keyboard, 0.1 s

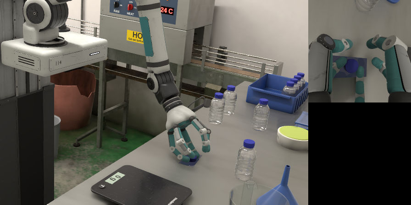R 176 575 1132, 49 69 -53, -84 22 -49, 54, tips 0 -35 146, 33 -11 147, 20 28 146, -20 29 147, -34 -12 147. Camera 609, 3 35 94, 100 -8 0

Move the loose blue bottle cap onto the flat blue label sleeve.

> z2 thumb 0 -2 1 index 2 0 0 middle 1 2 1 ring -1 2 0 little -1 0 0
